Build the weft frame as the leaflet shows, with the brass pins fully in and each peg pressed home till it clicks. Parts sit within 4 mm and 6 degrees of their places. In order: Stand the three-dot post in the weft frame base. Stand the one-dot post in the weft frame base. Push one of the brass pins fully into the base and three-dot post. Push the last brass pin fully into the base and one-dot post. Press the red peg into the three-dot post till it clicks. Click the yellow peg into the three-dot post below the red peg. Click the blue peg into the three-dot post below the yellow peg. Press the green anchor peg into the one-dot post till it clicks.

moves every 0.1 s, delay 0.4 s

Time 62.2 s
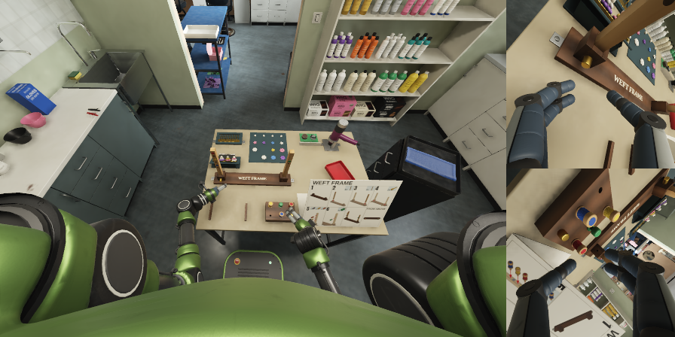C559 R550704309480564574422443528041t500470645i512528647m488528647e572639192 L453719349528570566583448520046t500532646i512469647m488470646e450655236

R501514503500488484500 L522464482499518517500
R501512502500490487500 L523471483499518517500
R500511501500493490500 L523477484498518517500
R500507501 L521482485498517516500
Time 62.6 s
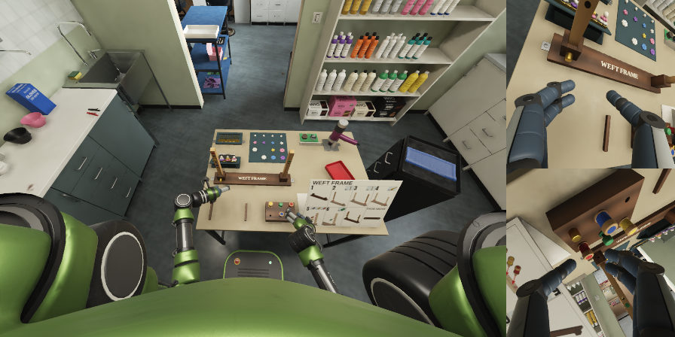C559 R551711311483568572409462514041t500470645i512528647m488528647e574641196 L459703342526577558594467503045t500532646i512469647m488470646e451654227

R500504500 L519485486498515515500
L517486487499512512500
L514487488499509508500
L508490491
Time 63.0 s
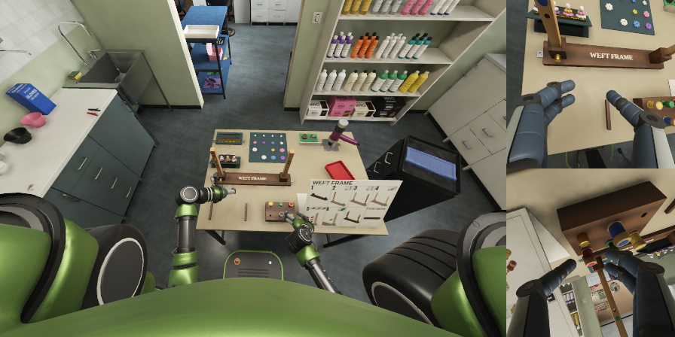C559 R551715312485570570403476503041t500470645i512528647m488528647e576643200 L467694336520583552598487483045t500532646i512469647m488470646e449653224

hold
L501498498
R500500500
hold
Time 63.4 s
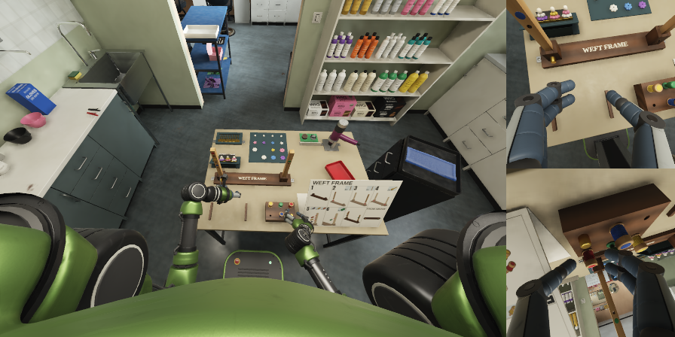C559 R551716312485570570403477503041t500470645i512528647m488528647e576643200 L472689332516586548595499470045t500532646i512469647m488470646e445653225

L500500500
R499504499500499499500t500508500i500491500m500491500
R499512499t500511500i500488500m500488500
R499517499t500511500i500488500m500488500
R500517499t500511500i500489500m500489500 L500500500500500501500
R500514499t500503499i500497499m500497499
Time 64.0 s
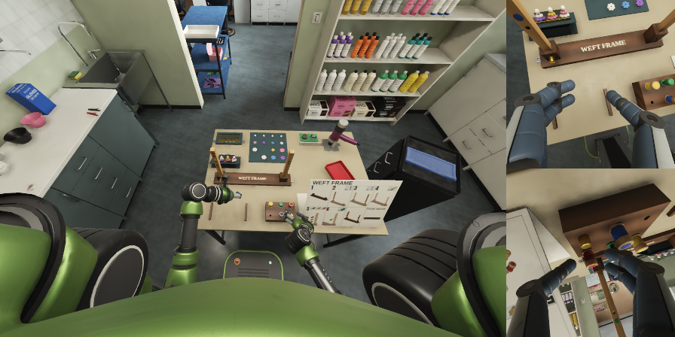C559 R551716312485570570403477503041t500470645i512528647m488528647e576643200 L473689331516586548595500469045t500532646i512469647m488470646e445653225

R500509499t500502500i500497500m500497500
R499505500t500501499i500498499m500498499
Rt500506498i500494498m500495498
Rt500509497i500492498m500493498
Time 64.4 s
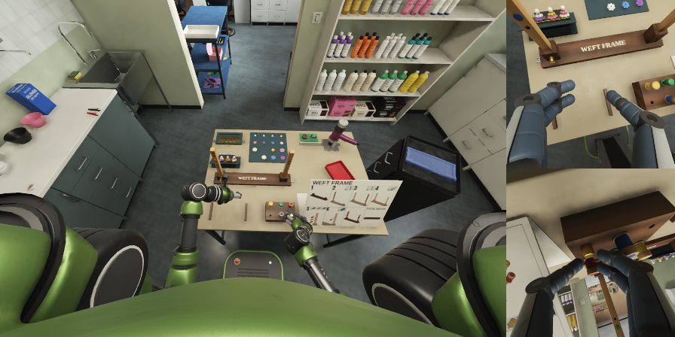C559 R551720312485570570403478502016t500483645i512516647m488516647e576644202 L473689331516586548595500469045t500532646i512469647m488470646e445653225

Rt500509497i500492497m500494498
Rt500508497i500491497m500495498
hold
R500498500
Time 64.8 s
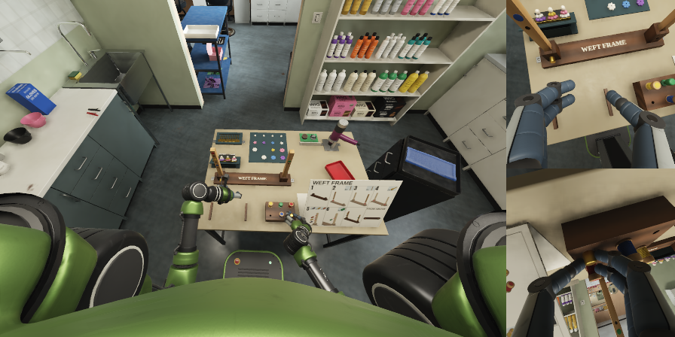C559 R551723312485570570403478502011t500485645i512514646m488512646e576644203 L473689331515587548595500469045t500532646i512469647m488470646e445653225

R500493499
R500485499t500506498m500501501
R500475499t500502500i500494498m500504502
R500471500t500501500
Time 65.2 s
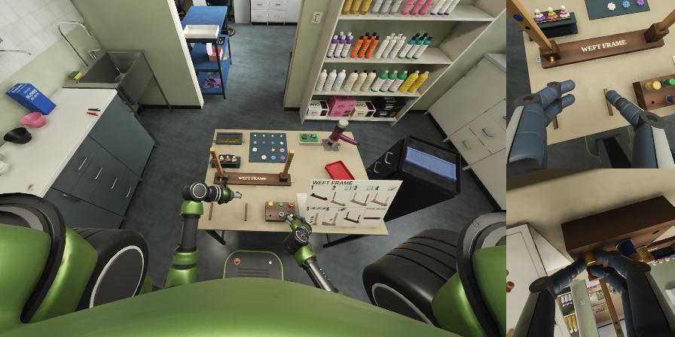C559 R551723312485570570403478502006t500487644i512514646m488505643e575644203 L473689331515587548595500469045t500532646i512469647m488470646e445654225

R500471500
R500477500501500500500i500495498
R500485500t500503499
hold
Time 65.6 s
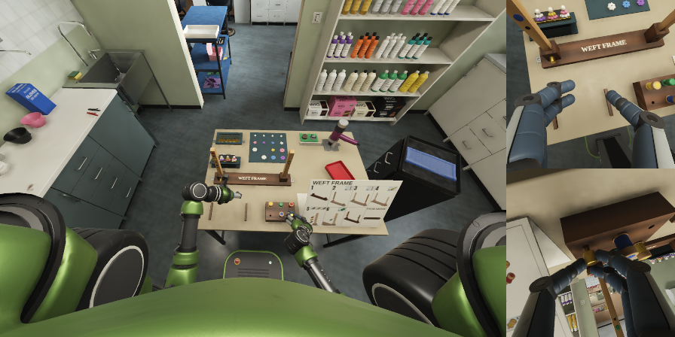C559 R551718312485570569403478502007t500486644i512514647m488506644e576643201 L473689331515587548595500469045t500532646i512469647m488470646e445653225

hold
hold
hold
R499486504 L499494493500502500500
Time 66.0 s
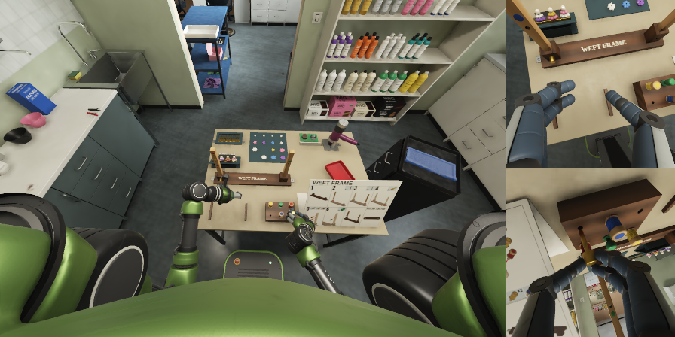C559 R551710312485570570403478502009t500486645i512514646m488509645e577642199 L473689331515587548595500469045t500532646i512469647m488470646e445653225

R498471509 L499490486501504501500
R497456521 L499492484502509504500
R495450532 L499498486503515508500
R494450542500503502500 L499503490504519510500
R494454546501506505500 L499506492505520511500
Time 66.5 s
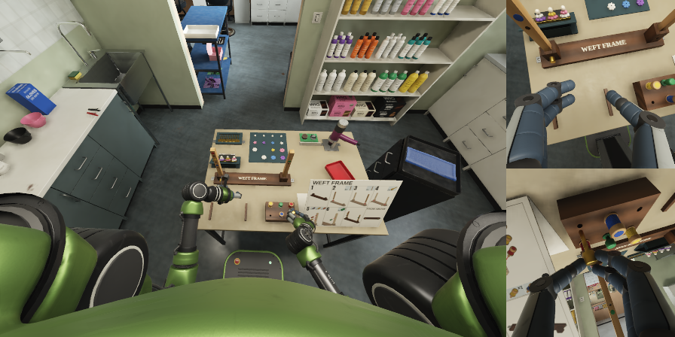C559 R551709312485570570403478502009t500486645i512514646m488509645e577642199 L473688331515587548595500469045t500532646i512469647m488470646e445653225

R495465542501510510500 L500507493505521511500
R496475534502514514500 L500507493505521511500
R496483526503516517500 L500507491504521511500
R497488521503517518500 L500507490504521511500
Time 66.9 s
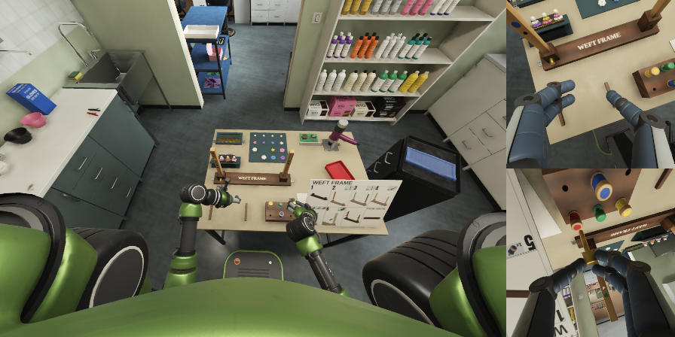C559 R550694322486570570403477503009t500486645i512514646m488509645e572645204 L473687326516586548589508455045t500532646i512469647m488470646e444653223

R497491518503517518500 L500507490504521511500
R497493518502517517500 L500508490505521511500
R497495518502517517500 L499509491505521511500
R497497517502517517500 L499509490504521511500
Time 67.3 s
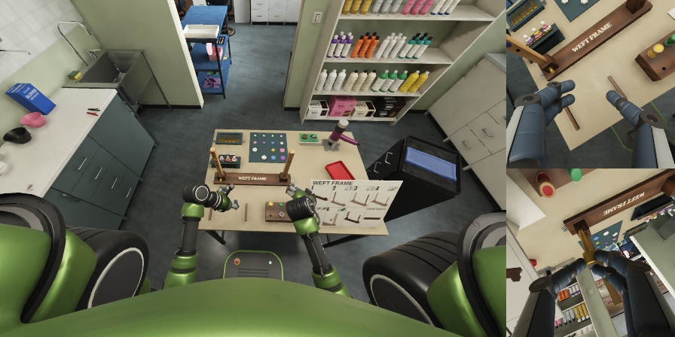C559 R548683334486567573408464516009t500486645i512514646m488509645e565651214 L473689323517585549574522436045t500532646i512469647m488470646e444653222

R497498516502517518500 L499509490504521511500
R497500515502517518500 L500510490504521510500
R497501513502518518500 L500510489505521511500
R497503512502518517500 L500510489505521511500
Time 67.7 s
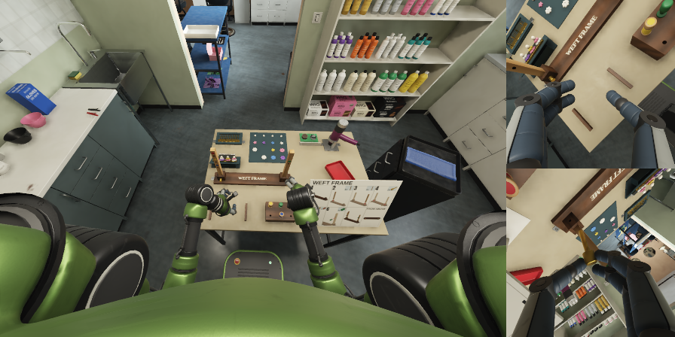C559 R547681341488562578422445532009t500486645i512514646m488509645e562653222 L473692320518585550552535422045t500532646i512469647m488470646e442653222

R497505511502517517500 L499510489505521511500
R498507510502517517500 L499511489505521511500
R498509509503517518500 L499511489505521511500
R498510508503517518500 L500511489505520511500
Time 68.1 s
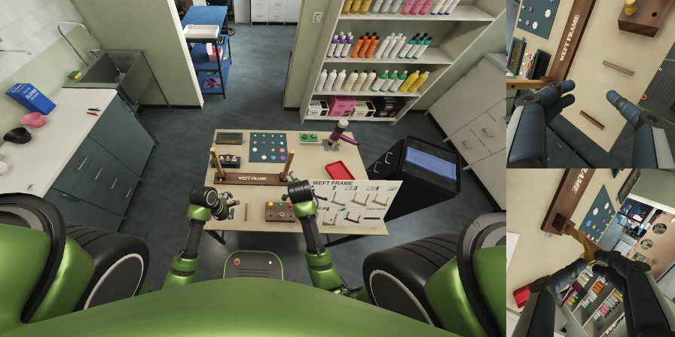C559 R546681347492558581444430544009t500486645i512514646m488509645e560655227 L473695317520585549527544414045t500532646i512469647m488470646e440652221

R498512507503517518500 L500511489504520511500
R498514505502517518500 L500511489504521511500
R498515504502517518500 L499511489505521511500
R498516503502517517500 L499511489505521511500
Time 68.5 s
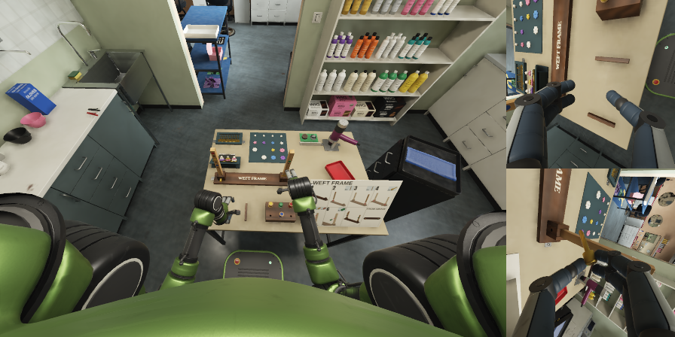C559 R545683351498555584469420551009t500486645i512514646m488509645e559655230 L473699314521584549499551414045t500532646i512469647m488470646e438652219

R498518502502517517500 L499511489505521511500
R498519500502517517500 L500511490505521511500
R499521499502517518500 L500511489505521511500
R499521498503517518500 L500511489505521511500
